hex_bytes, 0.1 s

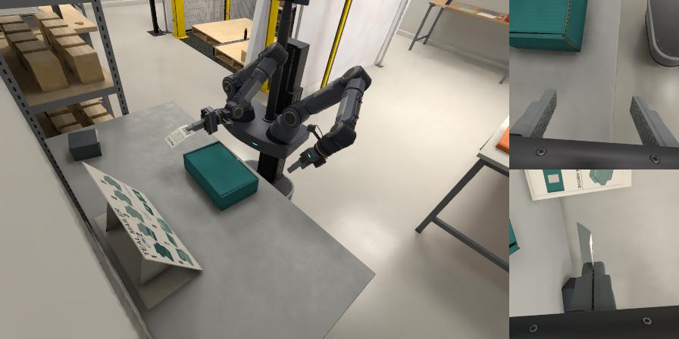R -205 693 936, -79 13 -60, -11 -99 -8, 0. L 238 705 762, -49 86 13, 71 31 64, 79. Base. Camera 885, 7 69 72, 99 -10 0

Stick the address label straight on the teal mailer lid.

800800800800800800FFF800800800800800800489800800800
